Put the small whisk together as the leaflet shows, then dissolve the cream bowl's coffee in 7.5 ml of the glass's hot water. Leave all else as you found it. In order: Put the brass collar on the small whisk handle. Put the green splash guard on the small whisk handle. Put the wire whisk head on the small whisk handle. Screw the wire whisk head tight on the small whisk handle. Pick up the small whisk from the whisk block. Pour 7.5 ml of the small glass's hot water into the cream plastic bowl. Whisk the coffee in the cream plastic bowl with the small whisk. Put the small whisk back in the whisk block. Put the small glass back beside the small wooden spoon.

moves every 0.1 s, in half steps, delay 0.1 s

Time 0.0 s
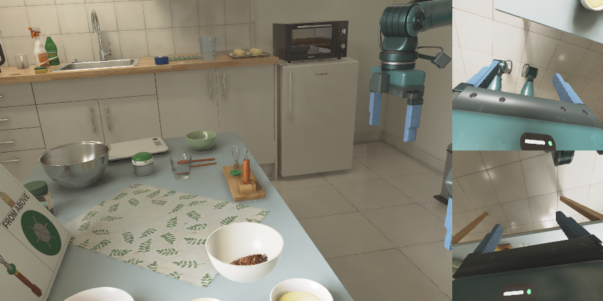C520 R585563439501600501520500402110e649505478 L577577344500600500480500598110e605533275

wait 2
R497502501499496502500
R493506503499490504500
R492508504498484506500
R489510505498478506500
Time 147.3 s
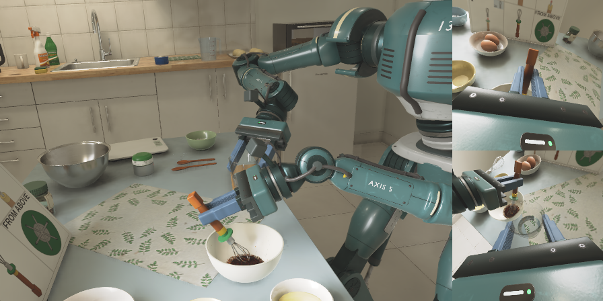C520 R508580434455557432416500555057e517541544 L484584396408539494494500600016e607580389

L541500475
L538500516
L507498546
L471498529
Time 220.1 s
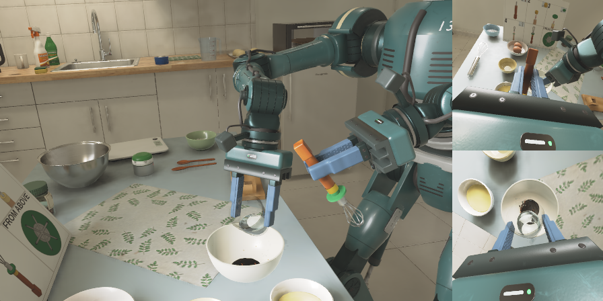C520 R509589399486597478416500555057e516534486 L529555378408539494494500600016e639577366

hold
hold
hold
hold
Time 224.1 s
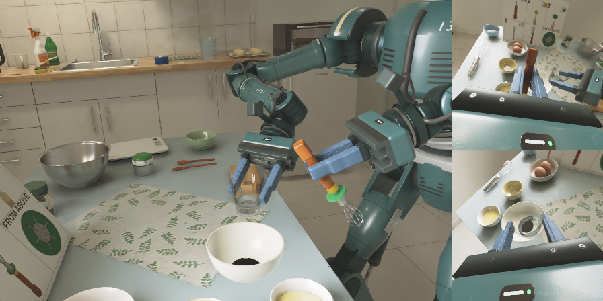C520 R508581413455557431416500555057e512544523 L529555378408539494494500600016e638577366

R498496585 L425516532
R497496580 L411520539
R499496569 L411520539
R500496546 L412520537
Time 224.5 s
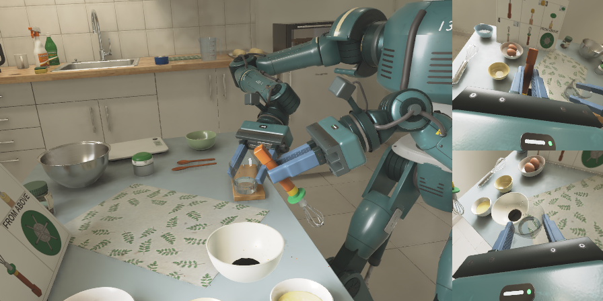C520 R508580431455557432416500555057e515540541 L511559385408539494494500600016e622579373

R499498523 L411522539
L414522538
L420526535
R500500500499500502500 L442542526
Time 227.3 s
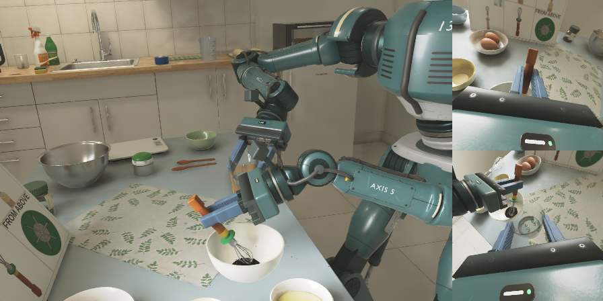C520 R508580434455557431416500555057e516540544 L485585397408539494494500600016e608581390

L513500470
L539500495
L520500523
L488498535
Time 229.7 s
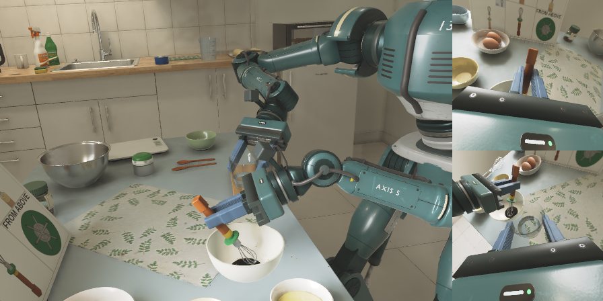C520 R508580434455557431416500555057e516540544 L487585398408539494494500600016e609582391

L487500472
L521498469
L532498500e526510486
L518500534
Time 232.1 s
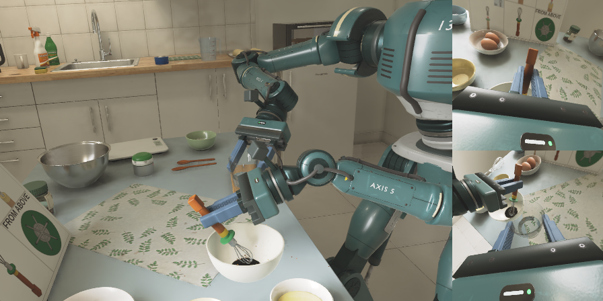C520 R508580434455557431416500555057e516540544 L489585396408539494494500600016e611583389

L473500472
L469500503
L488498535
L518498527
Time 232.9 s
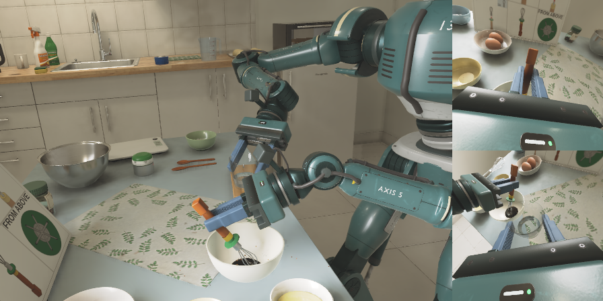C520 R508580434455557431416500555057e516540544 L487585393408539494494500600016e610581388

L482498534
L513498531
L538500504
L520500475
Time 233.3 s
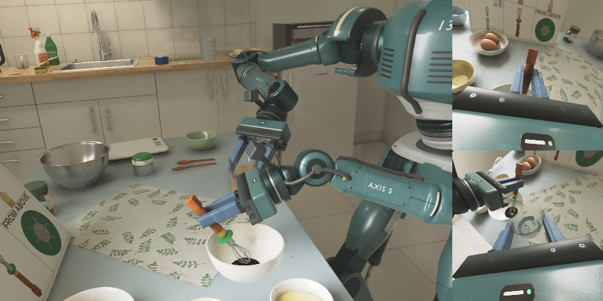C520 R508580434455557431416500555057e516540544 L488585397408539494494500600016e611583390

L486500464e491482474
L470500491
L475500526
L508498532
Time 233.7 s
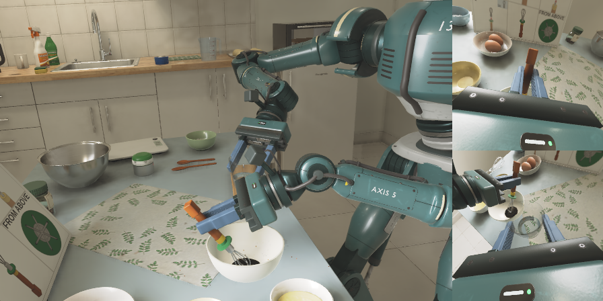C520 R508580433455557431416500555057e516540544 L484585396408539494494500600016e607580390

L537498513
L523500480
L494500462
L472500488
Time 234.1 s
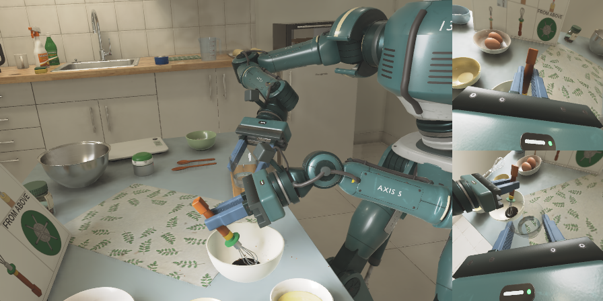C520 R508580433455557431416500555057e516540544 L488585393408539494494500600016e611582387

L468500522
L500498532
L534498518
L529500486
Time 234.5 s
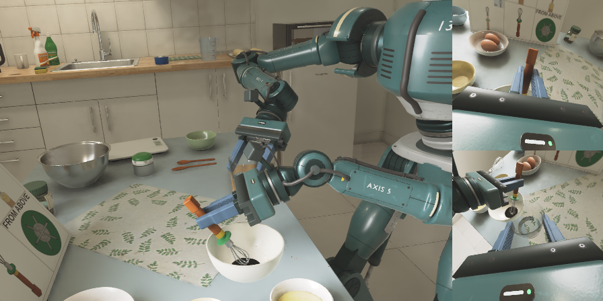C520 R508580434455557431416500555057e516540544 L487585398408539494494500600016e610583390

L501500462
L475500480
L465500515
L495498533
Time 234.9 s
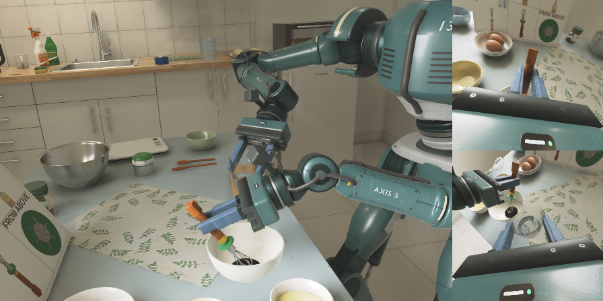C520 R508580433455557431416500555057e516540544 L484585395408539495494499600016e607580389

L529498525
L531500490
L509500462
L479500478
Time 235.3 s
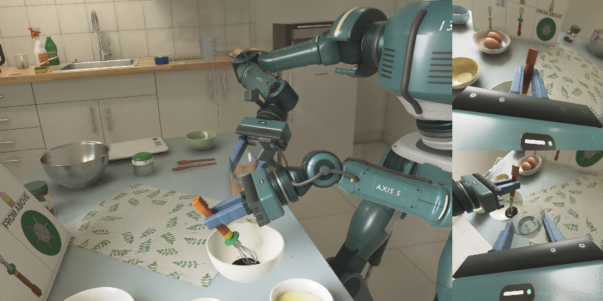C520 R508580433455557431416500555057e516540544 L488585394408539494494500600016e611582388

L464500507
L490498529
L523498530
L530500499
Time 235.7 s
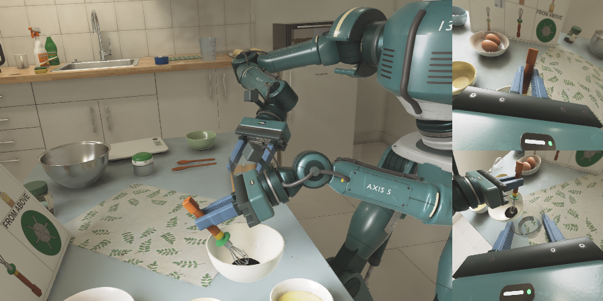C520 R508580434455557431416500555057e516540544 L487585398408539494494500600016e609583391

L516500465
L485502473
L462500499
L482498526e482494512
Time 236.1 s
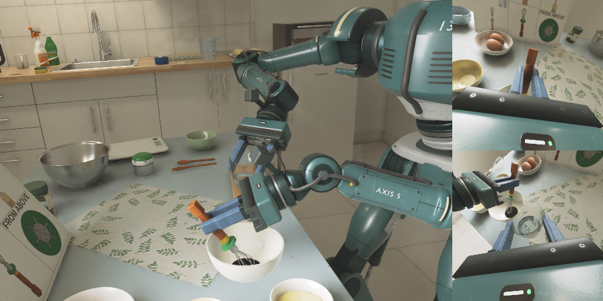C520 R508580433455557431416500555057e516540544 L484585394408539495494500600016e608581389

L516498537
L519500511
L504500483
L499500480
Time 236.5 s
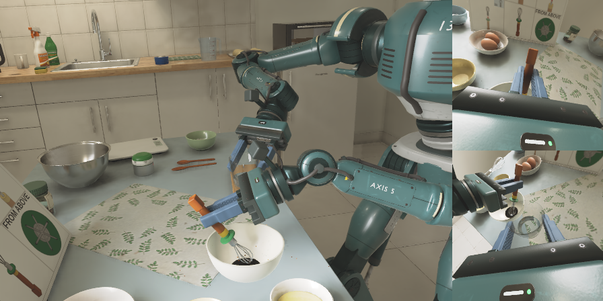C520 R508580434455557431416500555057e516540544 L487585396408539494494500600016e609582389

hold
hold
hold
hold
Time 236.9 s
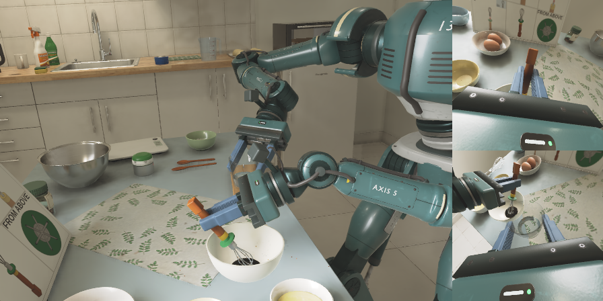C520 R508580434455557431416500555057e516540544 L487585395408539494494500600016e609581389

hold
hold
hold
hold
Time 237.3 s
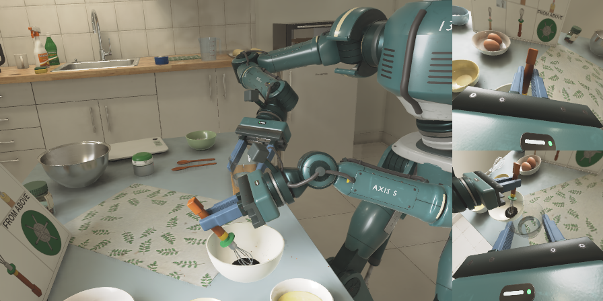C520 R508580434455557431416500555057e516540544 L487585395408539494494500600016e609581389

L513502499
L522502500
L501500513
L474500521
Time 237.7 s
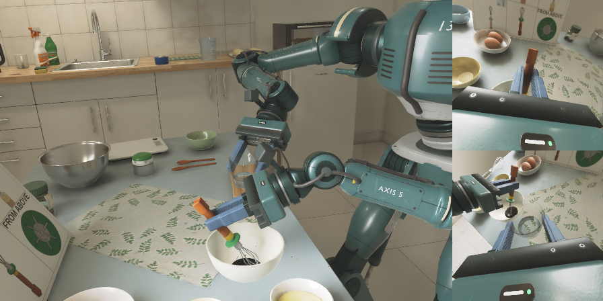C520 R508580433455557431416500555057e516540544 L488586396408539494494500600016e611583389

L472498495
L486498467
L515500474
L536500500
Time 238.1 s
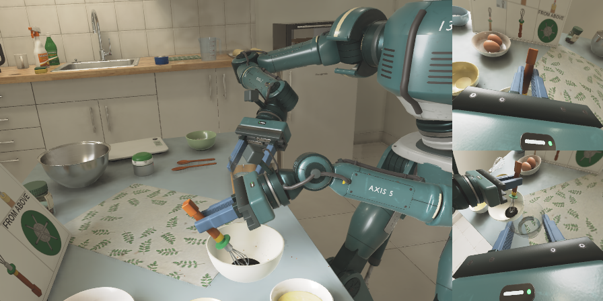C520 R508580433455557431416500555057e516540544 L486585393408539494494500600016e609581388

L515500525
L481500531
L471500504
L481498470
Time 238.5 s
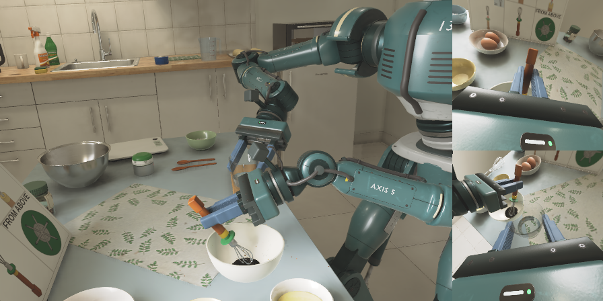C520 R508580434455557431416500555057e516540544 L485586397408539494494500600016e608581390

L512498472
L535500495
L519500522
L489500534
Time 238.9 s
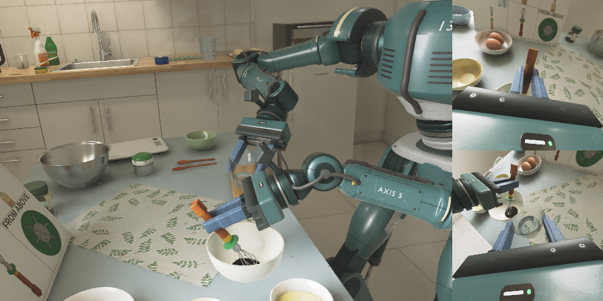C520 R508580433455557431416500555057e516540544 L489585396408539494494500600016e611583389

L473500508
L474498475
L505498472
L535500488
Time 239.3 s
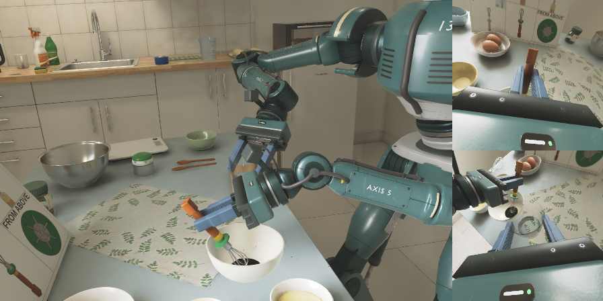C520 R508580433455557431416500555057e516540544 L485585394408539494494500600016e608581389

L525500517
L496500534
L474500514
L469500481
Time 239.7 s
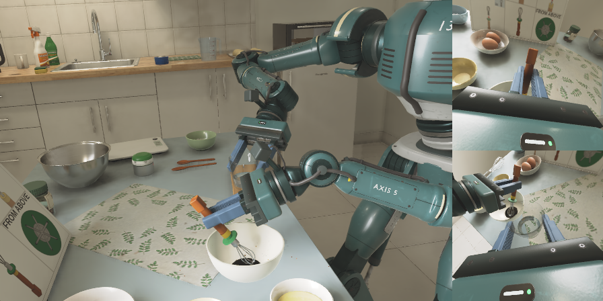C520 R508580434455557431416500555057e516540544 L486586397408539494494500600016e609582391

L500498471
L531500482
L527500511
L502500536e500506514
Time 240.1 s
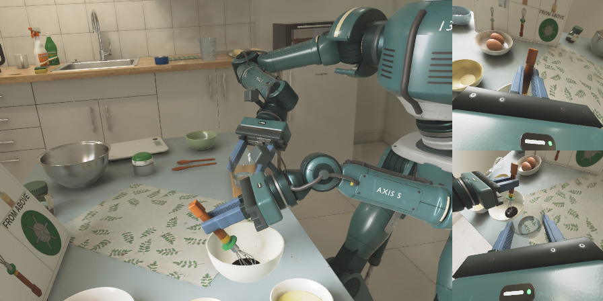C520 R508580433455557431416500555057e516540544 L489585395408539494494500600016e611583389

L478500519
L467500488
L495498472
L527500477
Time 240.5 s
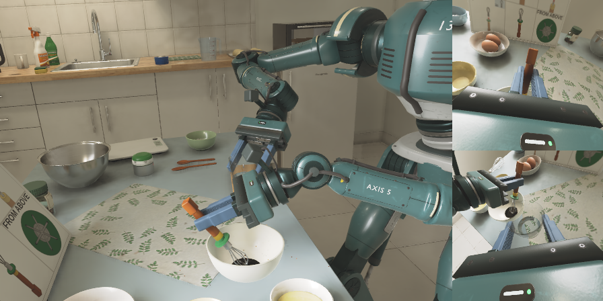C520 R508580434455557431416500555057e516540544 L485585394408539494494500600016e608580389

L530500506
L509498533
L480498523
L465502495
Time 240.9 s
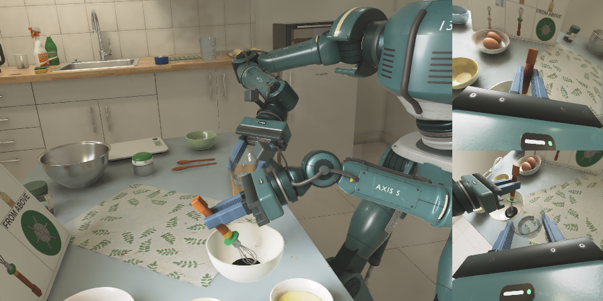C520 R508580434455557431416500555057e516540544 L487585397408539494494500600016e609582390

L488500475
L522500471
L530498499
L518498531
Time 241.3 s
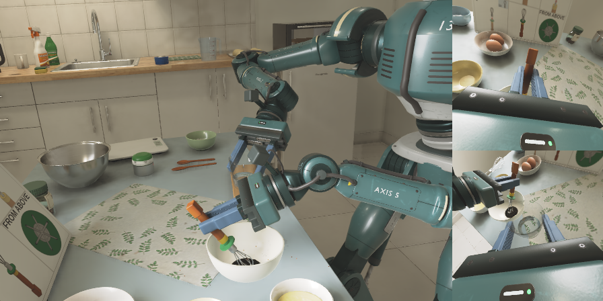C520 R508580433455557431416500555057e516540544 L488585394408539494494500600016e611582388

L486500527
L464500502
L484500477
L514500468
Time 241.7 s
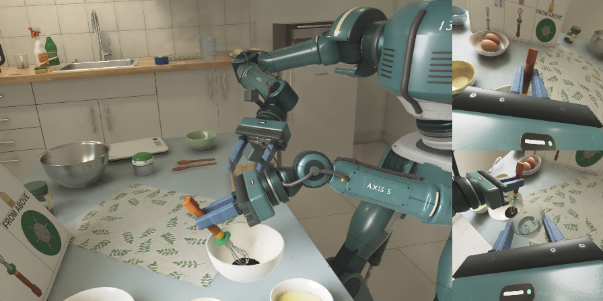C520 R508580434455557431416500555057e516540544 L484586395408539494494500600016e608581389

L528498495
L525500524
L504500519
L484500499
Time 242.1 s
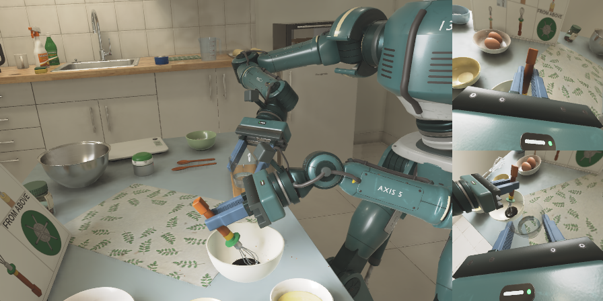C520 R508580434455557431416500555057e516540544 L489585396408539494494500600016e611583389

L486500493
hold
L500498500
hold
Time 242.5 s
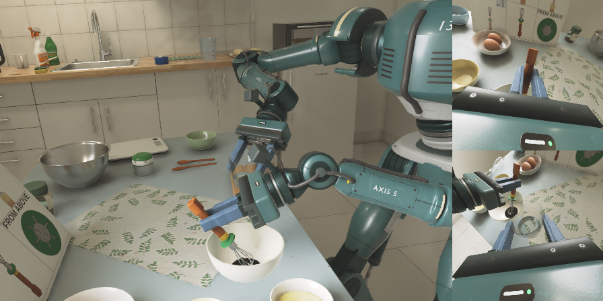C520 R508580434455557431416500555057e516540544 L487585395408539494494500600016e609582389

hold
hold
hold
hold
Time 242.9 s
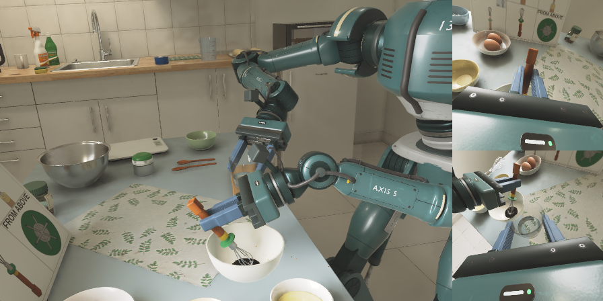C520 R508580434455557431416500555057e516540544 L487585395408539494494500600016e609582389

hold
hold
hold
hold
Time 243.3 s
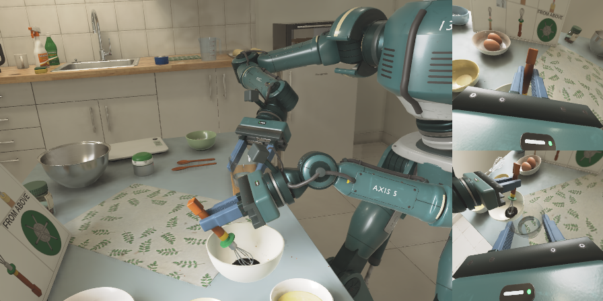C520 R508580434455557431416500555057e516540544 L487585395408539494494500600016e609582389

hold
hold
hold
hold
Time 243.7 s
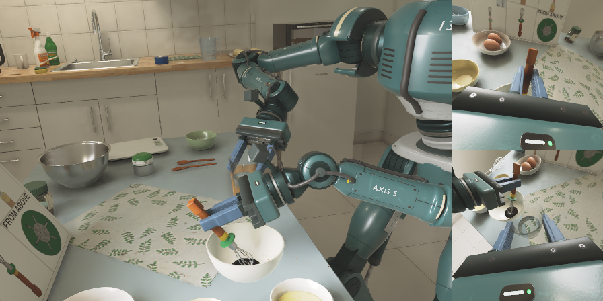C520 R508580434455557431416500555057e516540544 L487585395408539494494500600016e609582389

hold
hold
hold
hold
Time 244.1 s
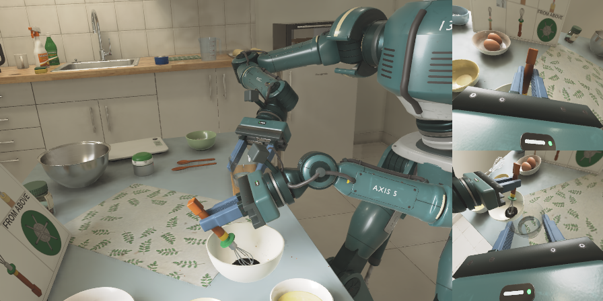C520 R508580434455557431416500555057e516540544 L487585395408539494494500600016e609582389

hold
hold
hold
hold
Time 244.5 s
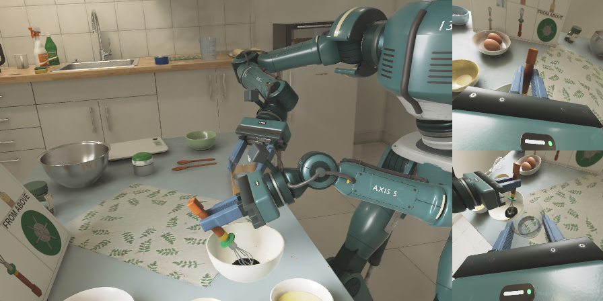C520 R508580434455557431416500555057e516540544 L487585395408539494494500600016e609582389

hold
hold
hold
hold
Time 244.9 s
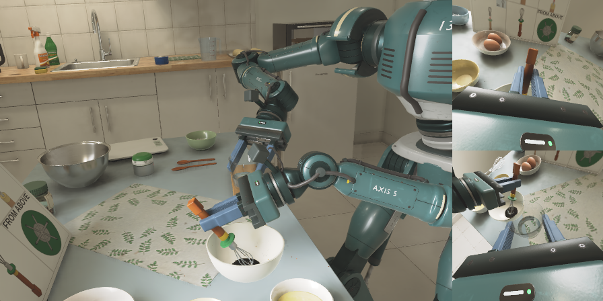C520 R508580434455557431416500555057e516540544 L487585395408539494494500600016e609582389

hold
hold
hold
hold
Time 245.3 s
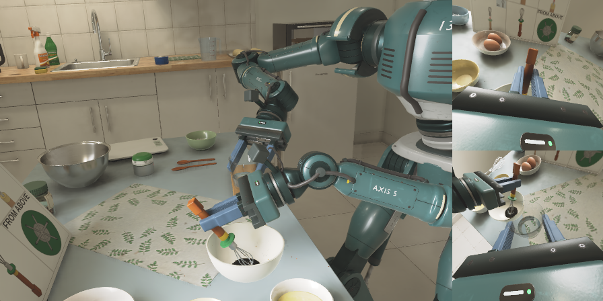C520 R508580434455557431416500555057e516540544 L487585395408539494494500600016e609582389

hold
hold
hold
hold
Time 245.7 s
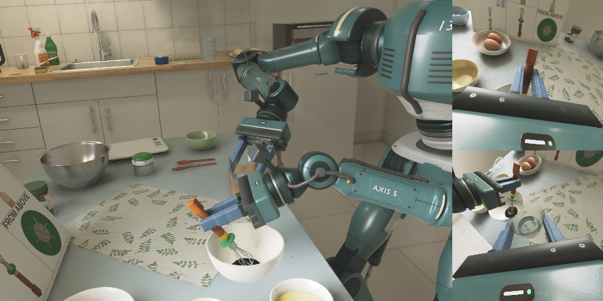C520 R508580434455557431416500555057e516540544 L487585395408539494494500600016e609582389

hold
hold
hold
hold
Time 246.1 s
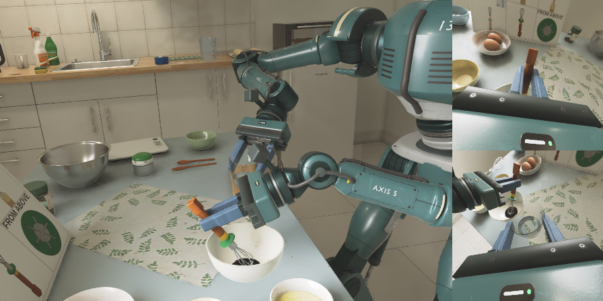C520 R508580434455557431416500555057e516540544 L487585395408539494494500600016e609582389

hold
hold
hold
hold
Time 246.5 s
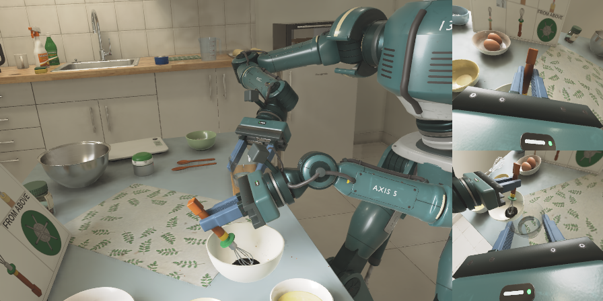C520 R508580434455557431416500555057e516540544 L487585395408539494494500600016e609582389

hold
hold
hold
hold
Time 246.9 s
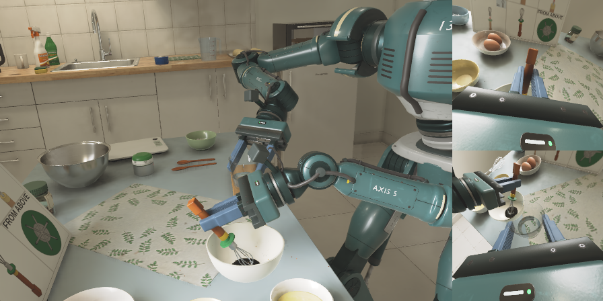C520 R508580434455557431416500555057e516540544 L487585395408539494494500600016e609582389

hold
hold
hold
hold
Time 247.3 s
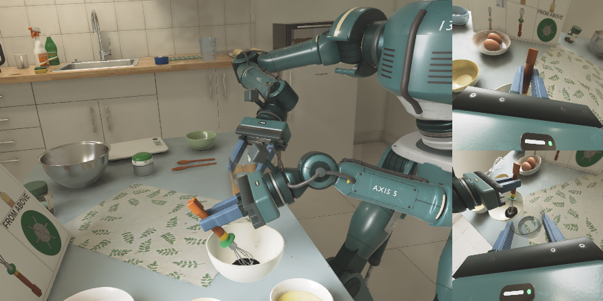C520 R508580434455557431416500555057e516540544 L487585395408539494494500600016e609582389

hold
hold
hold
R481498528500504500500 L500472500
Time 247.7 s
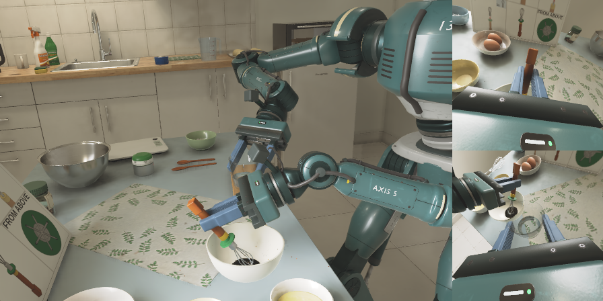C520 R508580434455557431416500555057e516540544 L487585395408539494494500600016e609582389

R460498555500510500500 L500442500
R453498565500512500500 L499430502
R456498562500512500500 L501434503497500501500e482476483
R455498563500514500500 L506442509492504502500
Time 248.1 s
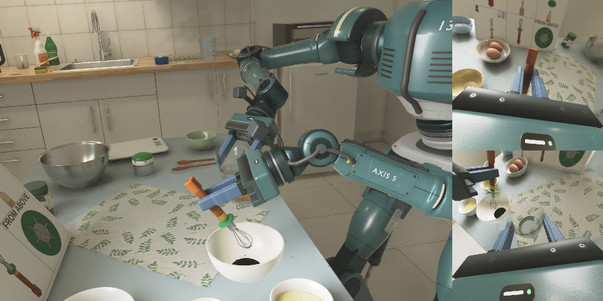C520 R498579446449557435421500562057e521536556 L487572396408539494494500600016e606578386

R455498563500514500500 L515454517480510501500
R455500563500512500500 L523466527456522501500
R457502563500512500500 L530480537434534501500
R457504567500514500500 L537486545421538502500
